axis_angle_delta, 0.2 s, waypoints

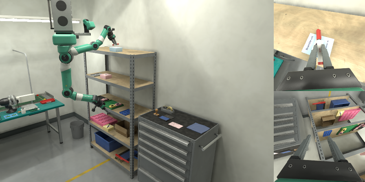R 326 -129 605, 51 48 -72, -37 87 32, 60. L 567 396 1214, 48 52 -71, 73 -68 -1, 15. Base. Camera -26 -1954 1390, 33 89 -30, 94 -35 1

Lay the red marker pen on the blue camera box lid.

right position: 0.0 0.0 0.0; rotation: -0.52 -0.41 -0.75 0.6
left position: 0.1 0.1 -0.2; rotation: -0.84 0.19 -0.51 1.1; gripper: 0.0
base: 0.0 0.0 0.0
